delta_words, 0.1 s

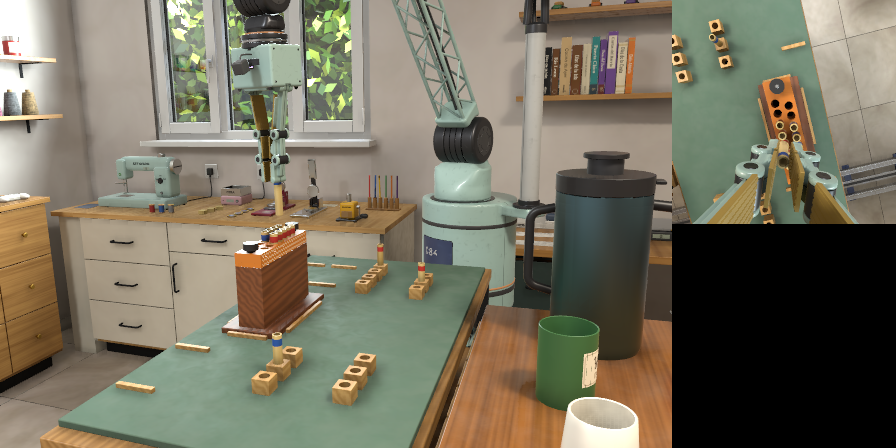R -130 133 1180, 2 100 1, -74 0 67, 14. Base. Camera 453, -1 20 98, 100 3 0

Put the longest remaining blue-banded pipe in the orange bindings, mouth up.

R left 32 down 12 near 25 tipnear 1 tipleft 1 close 7 B500500500
